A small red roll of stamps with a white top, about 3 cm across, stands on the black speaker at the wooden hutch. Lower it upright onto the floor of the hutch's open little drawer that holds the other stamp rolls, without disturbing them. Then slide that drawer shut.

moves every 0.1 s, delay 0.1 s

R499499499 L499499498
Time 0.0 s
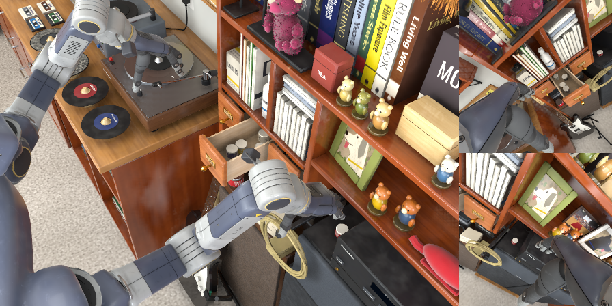C548 R536705383500600500584500554096t515488623i521606624m504606625r487607622l472604602e477718373 L454680466500600500416500446096t515512623i521394624m504394625r487393622l472396602e387683483

Rm500498500
Ri498500500m500481499r500489501l500498501
Ri496500500m500456485r500458494l502476507
Ri495500500m502445462r502436467l506446496
Rm502458456r503449447l507439468
Ri498500500m502482468r502476456l505461455
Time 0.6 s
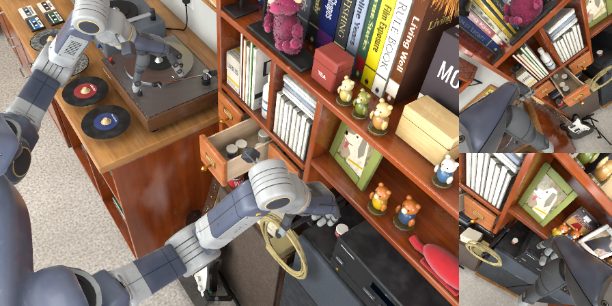C548 R536705383500600500584500554076t515488623i517605624m505553600r488550603l476563606e477718373 L454680466500600500416500446096t515512623i521394624m504394625r487393622l472396602e387683483

Rl501489465
Rm500499494l500501483
Rt500501500i500499500m500500496r500501495
R501504500499498499500t500509501i500491501 L497500505499500497500e491506502
R502511503497495496500t500513501i500488501l501500499e499503498 L493500515498501492500e473512504
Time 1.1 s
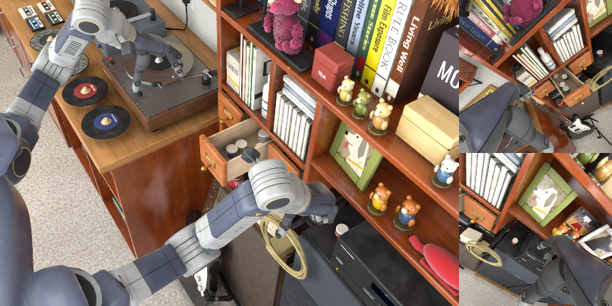C548 R536705383500600500584500554070t515489623i516604624m506544575r490540568l478539561e477718373 L454680466500600500416500446096t515512623i521394624m504394625r487393622l472396602e387683483

R503517507496492494500t500515501i500485501e492517496 L487500524497502487500e456518504
R503522510494490492500t500513500i500486500 L482500529497502483500e450528501
R504524511493489491500t500513500i500488500 L480500530497502482500e460537496
R506525511493488490500t500508500m500500499l500500499 L481500529496502482500e470543492
R508526510493488490500t501522498i501479498m500500497r500500497l500500497 L485501525496501485500e481539491
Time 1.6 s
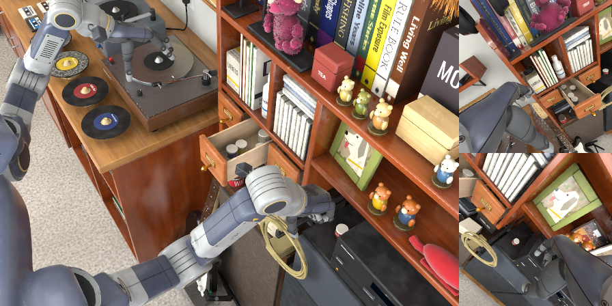C548 R539716388514598490573496568038t515510624i516582625m506544575r490540566l479539560e473727370 L447680480528596494417521448096t515512623i521394624m504394625r487393622l472396602e367695484

R508527510493488490500t500506500i500494500m500500499r500500499l500500499 L489502519498501489500e489530492
R508527510493488490500t501519497i501482497m500500498r500500498l500500499 L494501510499501493500
R508529510493488491500t499491501i499510501m500500502r500500502l500500501 L497500503
R511531513493488491500i499510501l500500501
R514533515493488490500
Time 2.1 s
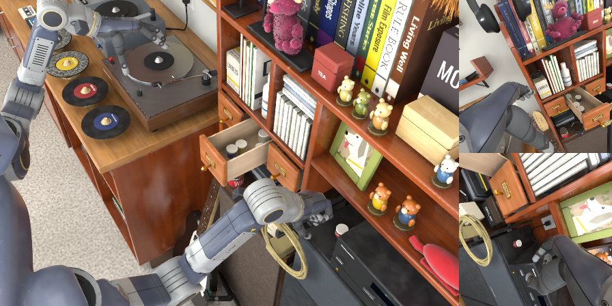C548 R545731395535592482554496584020t515522624i516571625m506544573r490540565l478539559e467739364 L443680488542590490420531449096t515512623i521394624m504394625r487393622l472396602e360709480

R517535518493488490500
R520537522494489491500
R521537523495491493500
R522535524496493495500
R522530523498495496500
